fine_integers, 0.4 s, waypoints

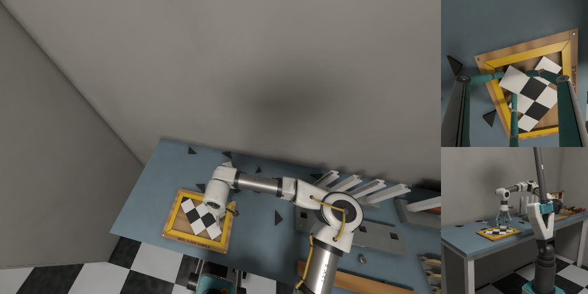R 437 65 33, 0 0 -100, -72 70 0, 58, tips 0 -33 199, 32 18 199, -32 18 199. Base. Camera 279 13 861, 54 13 -83, 23 -97 0
43710,6534,3336,-12204,28921,-7,5833,0,-3337,19881,3161,1808,19926,-3229,1789,19924,0,0,0

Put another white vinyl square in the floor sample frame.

43762,6440,2536,-12207,28921,-15,4361,0,-2993,19802,2175,1472,19727,-2289,1408,19737,0,-13,-1
